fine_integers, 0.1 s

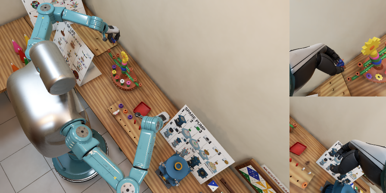R 440 -329 368, 0 0 -100, 99 13 0, 34, tips 15 22 124, 21 71 125, 4 71 126. L 511 303 323, 0 -1 -100, -99 -13 0, 17, tips 14 -31 125, 21 -63 125, 4 -63 126. Base. Camera 50 -596 1532, 31 34 -89, 85 -53 10
44049,-32897,36818,-20654,-23632,-21,3396,1524,2236,12425,2104,7117,12542,407,7148,12563,51107,30346,32334,23567,-20720,97,1733,1403,-3108,12460,2092,-6340,12526,439,-6343,12555,0,0,0

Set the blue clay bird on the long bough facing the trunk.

44053,-32898,36818,-20656,-23632,-19,3442,1542,2242,12427,2100,7037,12541,411,7117,12557,51106,30377,27669,23571,-20744,114,220,1458,-3780,12273,2084,-6026,12437,448,-6108,12470,0,1,0
